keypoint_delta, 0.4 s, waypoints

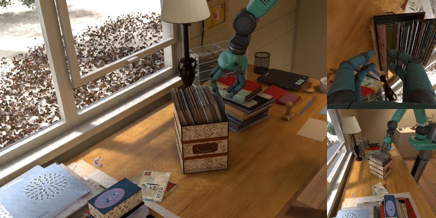R 165 588 1176, -26 96 7, -97 -25 -4, 30, tips 18 -23 146, 18 23 146, -18 23 146, -18 -23 147. Camera 851, -3 48 88, 100 7 0

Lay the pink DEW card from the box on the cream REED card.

R505505490492495530493495519t500500500i500500500m500500500r500500499
